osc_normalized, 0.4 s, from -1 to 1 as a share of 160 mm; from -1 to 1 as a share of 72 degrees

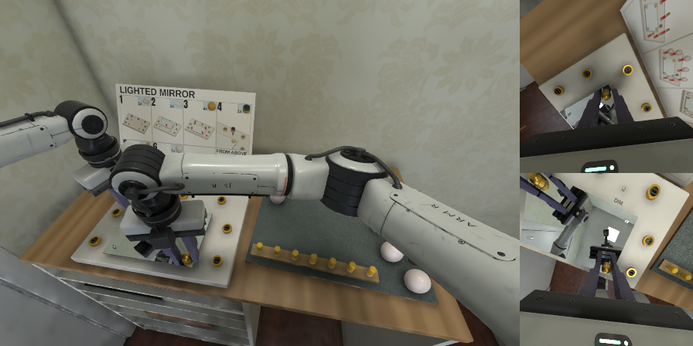R 393 104 874, 0 0 -100, -10 -100 0, 29. L 558 236 876, 1 -1 -100, 75 -66 1, 29. Base. Head -11 44. Camera 151 -15 1340, 71 -14 -70, -19 -98 0

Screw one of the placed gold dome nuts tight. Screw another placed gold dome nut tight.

[-0.002, 0.000, 0.000, 0.001, 0.000, 0.655, 0.55, 0.000, 0.000, 0.000, 0.000, -0.001, 0.658, 0.55, 0.000, 0.000, 0.000, 0.000, 0.000]
